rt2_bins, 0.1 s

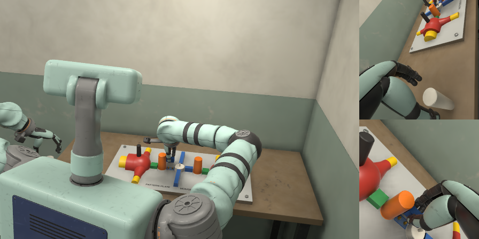R 576 38 64, 0 0 -100, 97 24 0, 10, tips 13 29 105, 18 51 106, 3 52 105. L 353 414 104, 0 0 -100, -91 42 0, 61, tips 12 -2 105, 18 -76 106, 4 -76 105. Base. Camera -382 -383 760, 83 33 -45, 39 -92 4

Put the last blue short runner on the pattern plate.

0 128 128 127 128 128 128 255 128 128 128 128 128 128 128 128 128 128 128 128 128 128 128 63 128 128 128 128 128 128 128 128 128 128 128 128
